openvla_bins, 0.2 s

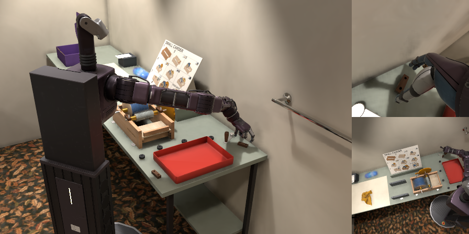R 336 100 1778, 8 80 59, 84 26 -47, 74, tips 12 -4 105, 20 82 105, 5 82 105, -8 34 55, -18 32 50. Base. Camera 963, 1 -88 -47

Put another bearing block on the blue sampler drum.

128 130 129 128 128 129 217 128 132 128 128 123 128 128 123 128 128 128 128 128 128 128 128 128 128
